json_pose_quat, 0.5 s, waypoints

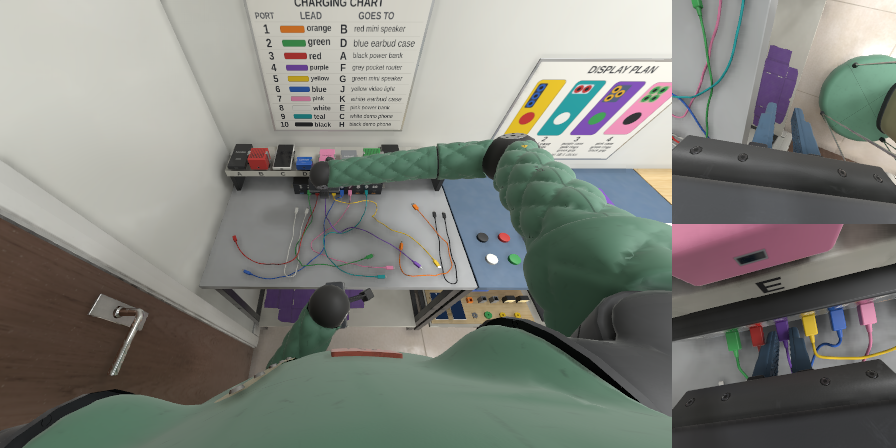R 792 -79 839, 45 -7 -89, -16 -99 0, 15. L 337 -61 845, 28 -18 -94, -95 10 -30, 21. Base. Head -9 54. Camera 131 -14 1551, 57 -9 -82, -16 -99 0
{"right": {"position": [0.792, -0.079, 0.839], "rotation": [0.017, 0.968, -0.080, 0.236], "gripper": 0.015}, "left": {"position": [0.337, -0.061, 0.845], "rotation": [0.044, -0.651, 0.740, -0.162], "gripper": 0.021}, "base": [0.000, 0.000, 0.000], "head": [-0.164, 0.948]}

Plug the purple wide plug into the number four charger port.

{"right": {"position": [0.793, -0.080, 0.839], "rotation": [0.018, 0.968, -0.084, 0.236], "gripper": 0.025}, "left": {"position": [0.336, -0.061, 0.845]}}
